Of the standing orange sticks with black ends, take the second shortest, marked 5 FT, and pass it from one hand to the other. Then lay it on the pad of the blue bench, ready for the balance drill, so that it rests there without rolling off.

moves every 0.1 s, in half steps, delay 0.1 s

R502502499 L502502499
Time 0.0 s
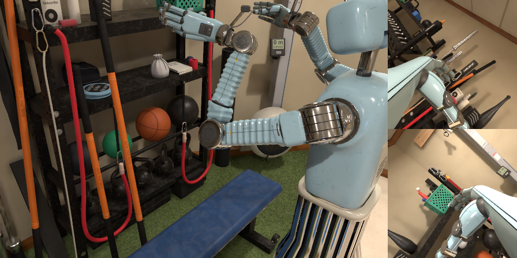C528 R566549598402500518518495598108t516523626i525655627m507655627r489656622l472656603e646609577 L493543526478489597595520524108t516477626i525345627m507345627r489344622l472344603e522629470

R491514502500496500500 L493516504499500498500
R475532508500490500500 L484540512497502497500
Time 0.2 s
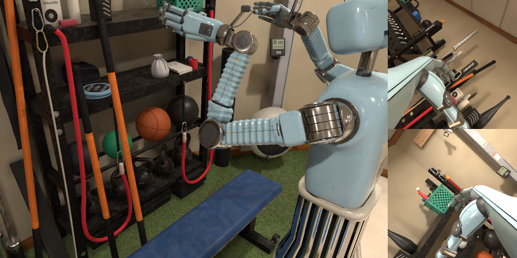C528 R566549598402500518518495598108t516523626i525655627m507655627r489656622l472656603e646609577 L493543526478489597595520524108t516477626i525345627m507345627r489344622l472344603e522629470

R459552517500486500500 L472564519495504494500
R449564520500482500500 L461582526495506491500e505534475
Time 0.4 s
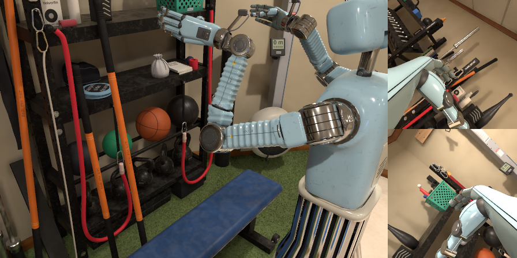C528 R561555600401500512512495599108t516523626i525655627m507655627r489656622l472656603e647615576 L490551529479491597596518522108t516477626i525345627m507345627r489344622l472344603e524635467

R445572521500478500500 L457590527494508490500
R442574521500476500500e511538488 L457592527492506491500
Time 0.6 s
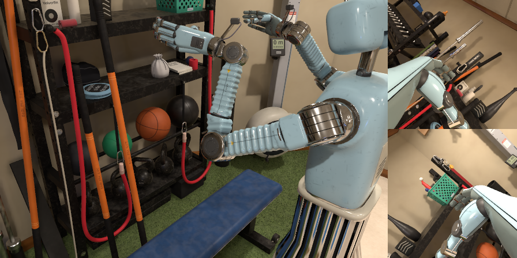C528 R554562602400500504504495600108t516523626i525655627m507655627r489656622l472656603e648621574 L485560532482494598597515519108t516477626i525345627m507345627r489344622l472344603e525640463

R440574523500478500500e506532489 L458592525492506491500
R443574523501478502500e501528489 L460592527494506490500
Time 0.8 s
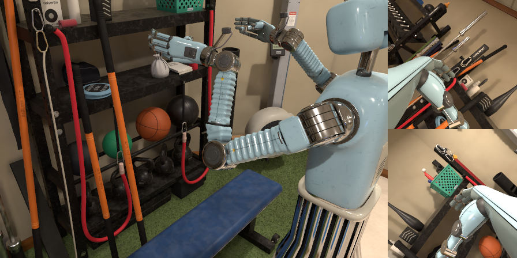C528 R549568603400500497497495600108t516523626i525655627m507655627r489656622l472656603e649624574 L481568534483497599598513517108t516477626i525345627m507345627r489344622l472344603e526643461

R442576521500478500500 L457592527494506490500
R440574523500478500500 L458592528492506491500
